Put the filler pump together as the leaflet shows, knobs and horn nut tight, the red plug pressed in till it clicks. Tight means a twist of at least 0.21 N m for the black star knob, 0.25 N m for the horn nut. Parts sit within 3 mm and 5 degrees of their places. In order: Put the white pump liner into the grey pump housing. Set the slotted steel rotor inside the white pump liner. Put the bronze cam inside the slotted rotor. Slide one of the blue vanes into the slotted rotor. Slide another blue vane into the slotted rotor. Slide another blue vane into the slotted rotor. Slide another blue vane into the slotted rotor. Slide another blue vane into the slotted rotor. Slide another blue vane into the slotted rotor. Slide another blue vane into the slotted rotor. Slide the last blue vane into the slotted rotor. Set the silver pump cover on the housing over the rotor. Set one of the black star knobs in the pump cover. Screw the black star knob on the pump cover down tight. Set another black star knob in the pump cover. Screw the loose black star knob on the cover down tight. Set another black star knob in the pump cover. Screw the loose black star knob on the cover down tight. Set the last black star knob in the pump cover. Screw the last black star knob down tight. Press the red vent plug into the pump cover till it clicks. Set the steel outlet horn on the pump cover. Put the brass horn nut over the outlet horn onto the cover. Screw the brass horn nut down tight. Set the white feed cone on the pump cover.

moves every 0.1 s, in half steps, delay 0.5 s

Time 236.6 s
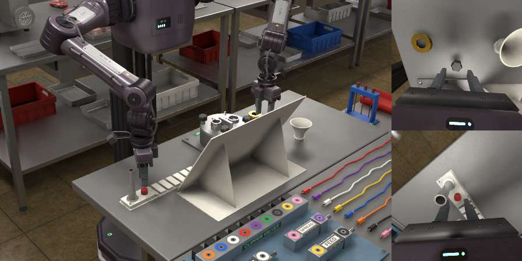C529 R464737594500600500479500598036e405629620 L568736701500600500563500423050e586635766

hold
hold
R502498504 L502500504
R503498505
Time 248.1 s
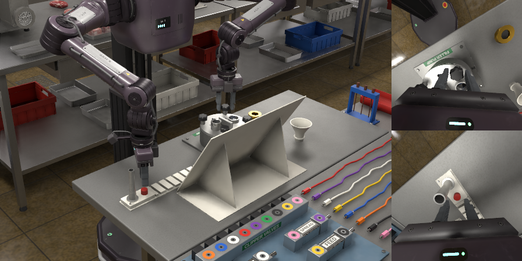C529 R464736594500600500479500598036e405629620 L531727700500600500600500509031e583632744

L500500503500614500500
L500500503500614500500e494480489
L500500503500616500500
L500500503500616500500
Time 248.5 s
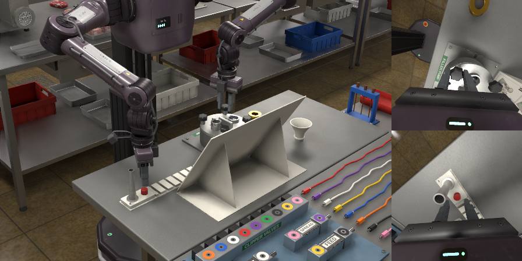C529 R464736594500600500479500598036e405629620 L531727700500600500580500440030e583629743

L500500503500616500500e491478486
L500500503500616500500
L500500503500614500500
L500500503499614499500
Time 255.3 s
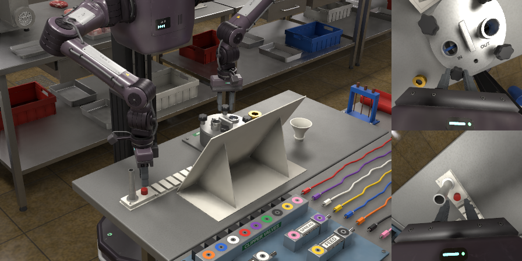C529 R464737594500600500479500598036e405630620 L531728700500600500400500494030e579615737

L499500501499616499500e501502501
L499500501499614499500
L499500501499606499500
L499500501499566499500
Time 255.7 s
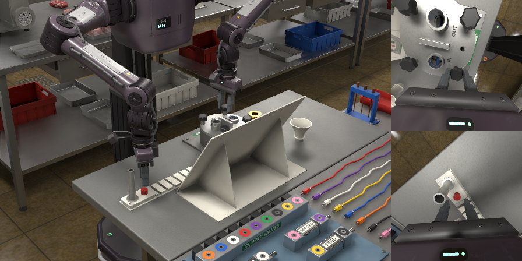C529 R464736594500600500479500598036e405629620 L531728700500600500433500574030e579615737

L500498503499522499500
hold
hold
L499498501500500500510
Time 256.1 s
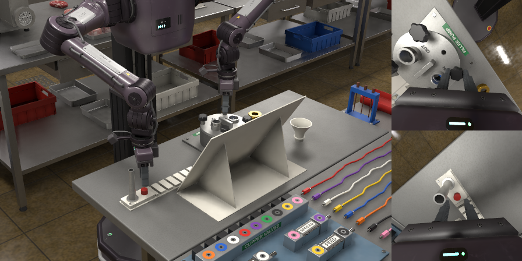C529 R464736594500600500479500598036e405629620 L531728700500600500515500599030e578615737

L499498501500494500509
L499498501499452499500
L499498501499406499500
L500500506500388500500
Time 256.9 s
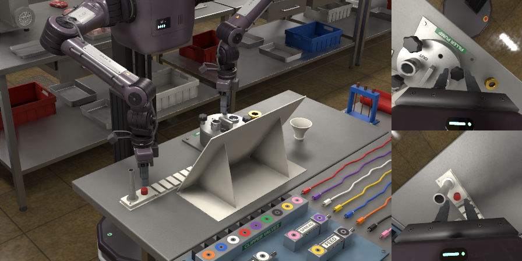C529 R464736594500600500479500598036e405629620 L531728699500600500519500598039e578614736

L500500503500384500500
L500498503500384500500e505516507
L500498503499386499500
L500500503499386499500
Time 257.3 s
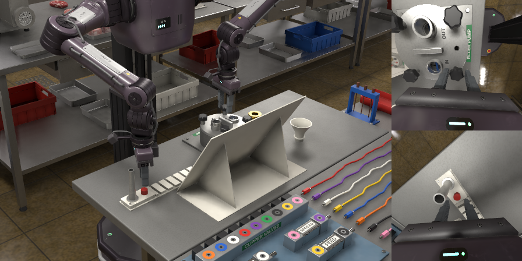C529 R465736594500600500479500598036e405629620 L531728700500600500436500577039e580620739

L500500503500384500500
L500500503500384500500
Re506500500 L500500503500384500500e503516505
L500498503499386501500
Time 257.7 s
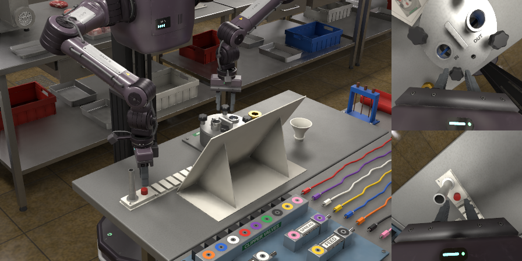C529 R464736594500600500479500598036e405629620 L531728699500600500400500499039e582624741

Re508500499 L499498504500386500500e502508504
L499500504500384500500e498492493
Re507502498 L500500503500384500500
Re506504500 L500500500500386500500e501506501
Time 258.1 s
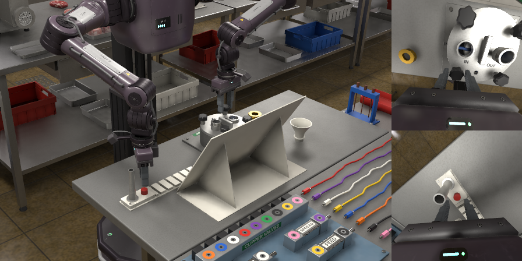C529 R464736594500600500479500598036e405629620 L531728699500600500438500422039e583630743

Re504500498 L500500503500384500500e498494496
L500498503499384499500
L500498503499386499500e503510503
L500500503499386501500e501496499
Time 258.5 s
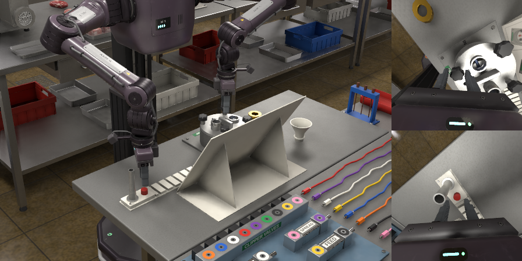C529 R465736594500600500479500598036e406629620 L531728700500600500532500405039e583631744

L500500503499392501461e500490497
L500498503500432500500
L499498504500486500500
L500500503500546500500
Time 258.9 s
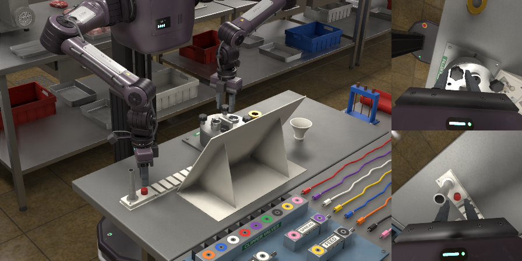C529 R464736594500600500479500598036e406629620 L531728700501600500589499455039e583631744

L500500503500592500500e497484492
L500500503500612500500
L500500503500616500500
L500500503500616500500e495476490
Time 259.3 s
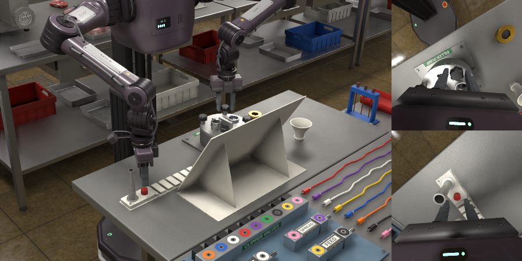C529 R464736594500600500479500598036e406629620 L531728700500600500599500515033e583630743

L500500503500616500500
L500500503501616499500
L500500503501614499500
L500500503500614500500e491476486
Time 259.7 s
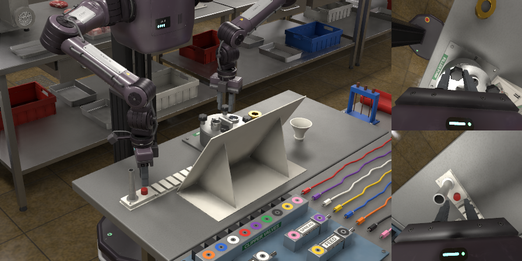C529 R464736594500600500479500598036e406629620 L531728700500600500586500449030e582628743

L500500503500616500500
L500500503501616499500
L500500503501614499500
L500500503501614499500e489474485
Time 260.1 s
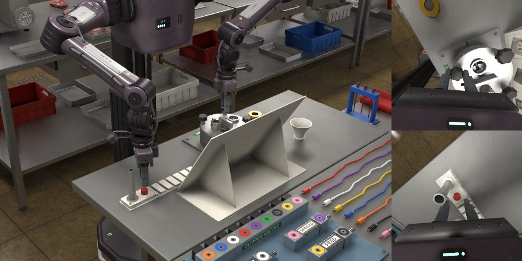C529 R464736594500600500479500598036e406629620 L531728700500600500504500400030e581622741

L500500503500616497500e491486486
L500500503500616497500e500498497
L500500503500614497500
L500500503500616497500e501504499
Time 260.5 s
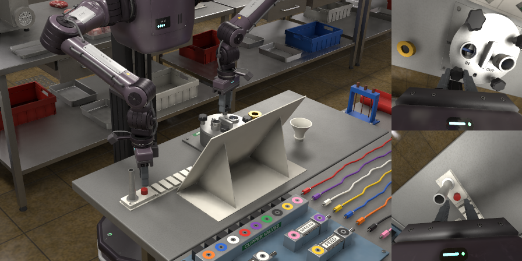C529 R464736594500600500479500598036e406629620 L531728700500600500432500426030e580618739

L500500503499616499500
L500500503499616499500e498504496
L500500503499614499500e497502495
L500500503499614499500
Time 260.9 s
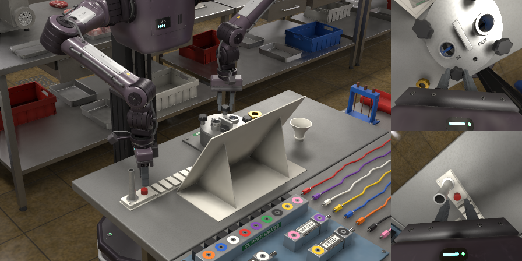C529 R464737594500600500479500598036e406629620 L531728700500600500400500506030e579615737

L500500503499616499500e500504500
L500500503499616499500
L500500503499606499500
L500500503499566499500
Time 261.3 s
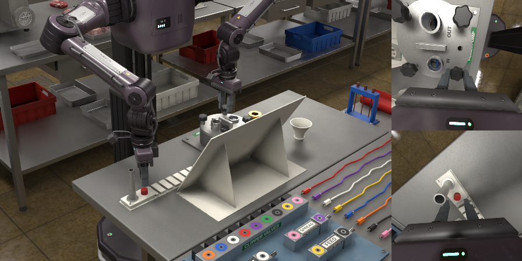C529 R464736594500600500479500598036e406629620 L531728700500600500442500581030e579615737

L500500503499522499500
hold
hold
R499506504 L500500503499500499510
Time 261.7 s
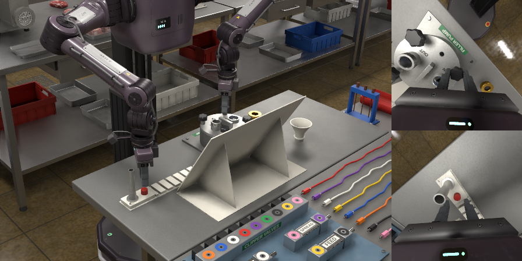C529 R464736594500600500479500598036e406629620 L531728700500600500534500594030e578614736

R498518506 L500500503499494499509
R496530504 L500500503499452501500
R499538501 L499500501499408501500
R502534504 L500498503499390499500
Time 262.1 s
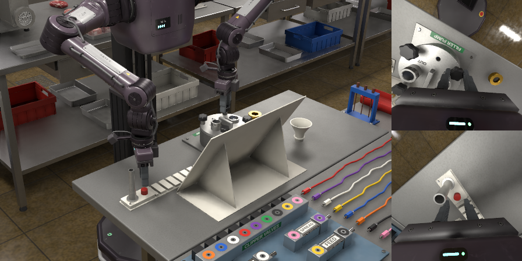C529 R464736594500600500479500598036e406629620 L531728700500600500543500590030e577613736

R500522503 L500498503499386499500
R500510503 L500500503500384500500
L500500503500384500500e504518504
L500500503500386500500
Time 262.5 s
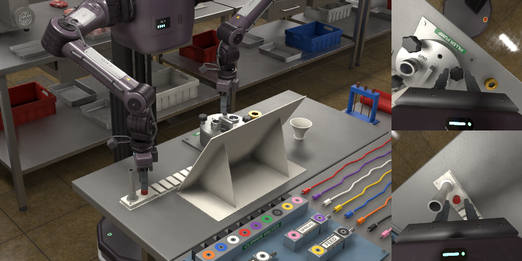C529 R464742594500600500479500598036e406630620 L531728700500600500519500598039e578614737

L500500503500386500500
L500498503499384499500
L500498503499386499500
L500500503499386501500e503520508
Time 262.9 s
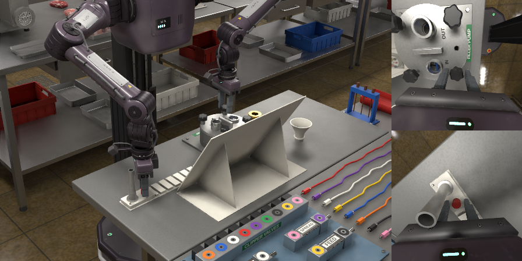C529 R464747594500600500479500598036e409633619 L531728700500600500436500577039e581620739

L500500503499386501500
L499498501500384500500
L500500503500386500500e503518503
L500500503500386500500
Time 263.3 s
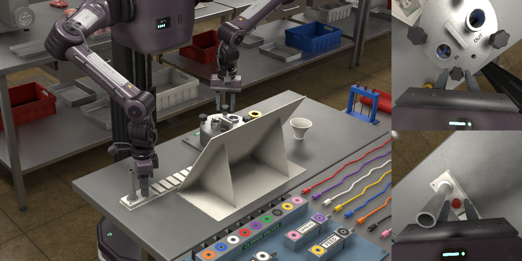C529 R464746594500600500479500598036e409633619 L531728700500600500400500499039e582625741

L500500503500384500500e501508501
L500498503499384499500e500494494
L500498503500386500500e500496497
Re504502498 L499500501500386500500e500504500
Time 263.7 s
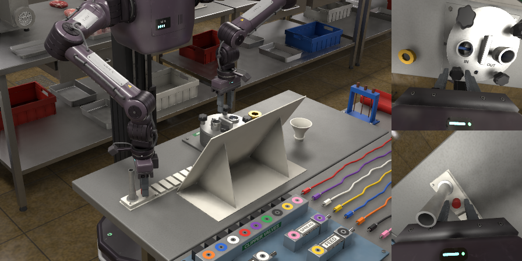C529 R464746594500600500479500598036e409633619 L531728699500600500437500422039e583630743

Re507502498 L500500503500386500500e498494496
L500498503500386500500
L500498503500384500500e503508503
Re507502498 L499500504499384501500e501498499
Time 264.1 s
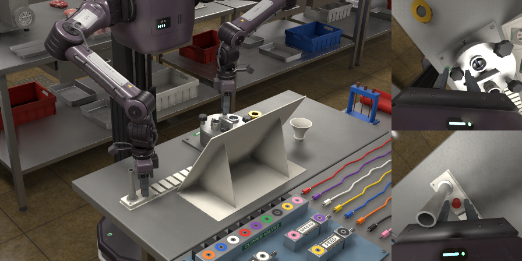C529 R464746594500600500479500598036e409633619 L531728700500600500520500402039e583631744

Re508496497 L500500503499394499461e500492497
L500498503500434500500
L500500503500486500500
L500500503500546500500
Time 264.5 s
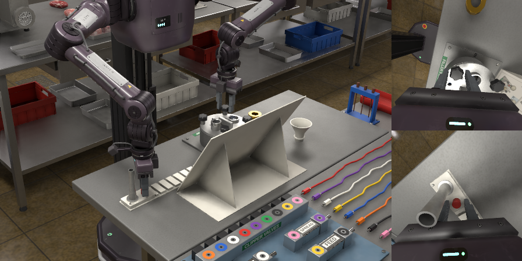C529 R464747594500600500479500598036e408633620 L531728700500600500593500464039e583632744

L500500503500592500500e497484492
L499498501500610500500
L499498501500614500500e497478492
L499498501500616500500
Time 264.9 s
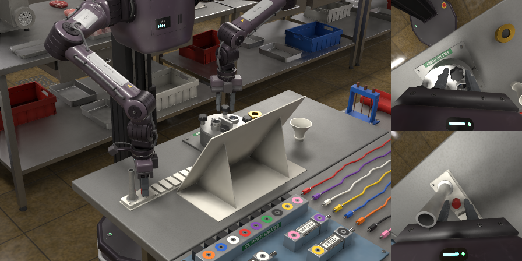C529 R464746594500600500479500598036e409633619 L531728700500600500599500512039e583631743

L499498501500616500500
L499498501500614500500e494474489
R499498501 L499498501500614500500
L499498501500614500500
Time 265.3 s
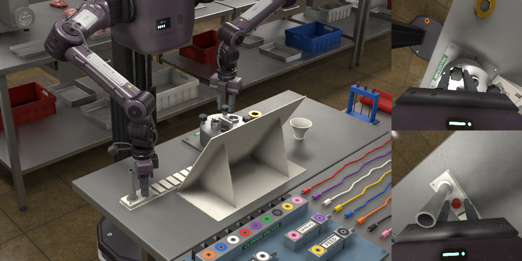C529 R464746594500600500479500598036e408633619 L531728700500600500585500448030e582628742

L499498501500616500500
L500498503501616499500e491474486
L499498504501616499500
L499498504501614499500
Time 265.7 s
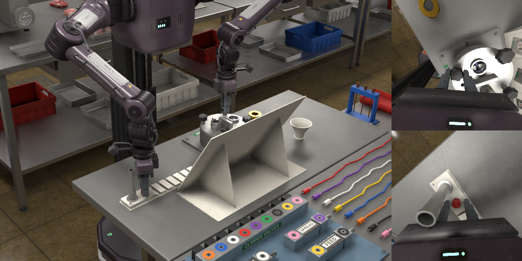C529 R464746594500600500479500598036e409633619 L531728700500600500514500401030e581623740

L500498503501614499500e497494495
L500498503500616497500
L500498503500616497500e494492489
L500498503500614497500e500502497
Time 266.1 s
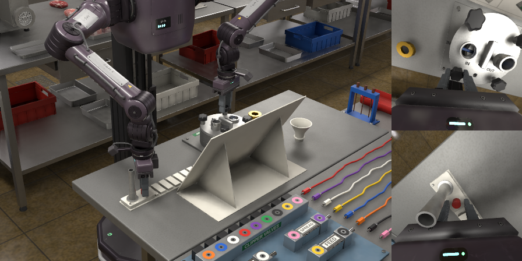C529 R464746594500600500479500598036e409633619 L531728700500600500432500427030e580619739

L500498503500614497500
L500498503499616499500e499500499
L500498503499616499500e500502500
L500498503499614499500
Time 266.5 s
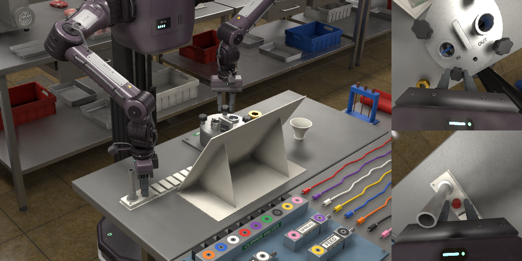C529 R464746594500600500479500598036e408633619 L531728700500600500400500507030e579616737

L500498503499616499500e498502496
L500498503499618499500
L500498503500610500500
L500498503500570500500
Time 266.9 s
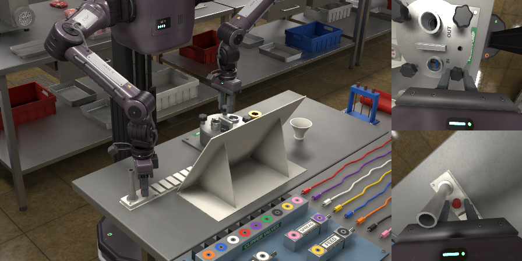C529 R464746594500600500479500598036e408633619 L531728700500600500442500581030e579616737

L500498503500528500500
hold
hold
R500496503500500500465 L500498503500504500511
